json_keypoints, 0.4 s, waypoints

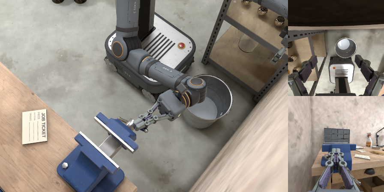R 449 -608 983, -20 -95 26, -98 20 -1, 0. L 623 76 715, 0 0 -100, 0 -100 0, 106. Camera 631 -816 1795, -26 32 -91, 75 66 2
{"right": {"points": [473.0, -494.2, 952.2, 458.8, -609.7, 983.3, 439.2, -605.6, 983.1]}, "left": {"points": [622.6, 75.7, 835.0, 622.7, 12.9, 714.9, 622.7, 138.9, 715.1]}}

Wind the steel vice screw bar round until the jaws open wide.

{"right": {"points": [478.7, -490.1, 845.3, 466.7, -605.8, 876.4, 447.1, -602.1, 876.4]}, "left": {"points": [623.5, 75.7, 834.4, 623.4, 12.8, 714.3, 623.4, 138.8, 714.5]}}
